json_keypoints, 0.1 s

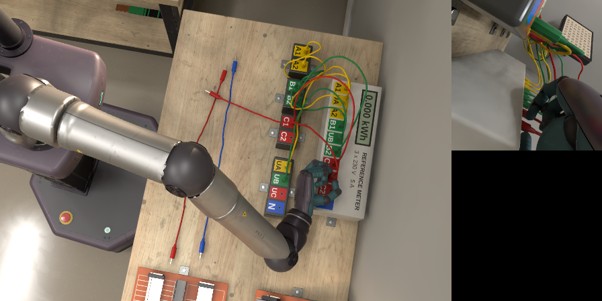R 712 91 119, 75 63 -17, -64 77 1, 8, tips 17 30 106, 18 62 108, 7 44 65, -10 42 57, -22 42 51. Base. Camera 540 -175 1435, -7 19 -98, 96 28 -2
{"arm": {"points": [621.7, 14.7, 139.4, 721.2, 79.9, 118.5, 703.0, 101.6, 118.8], "thumb": [16.7, 30.0, 106.3], "index": [18.1, 62.4, 108.1], "middle": [6.7, 44.1, 64.6], "ring": [-9.9, 42.2, 56.7], "little": [-22.1, 41.7, 51.4]}, "base": [0.0, 0.0, 0.000]}

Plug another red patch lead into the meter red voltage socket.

{"arm": {"points": [591.0, 24.6, 179.4, 699.5, 70.5, 151.6, 685.2, 97.3, 157.2], "thumb": [17.2, 29.2, 106.2], "index": [17.5, 66.1, 107.7], "middle": [6.7, 43.8, 70.5], "ring": [-9.9, 40.6, 61.8], "little": [-21.5, 40.7, 54.9]}, "base": [-0.1, 0.0, 0.000]}
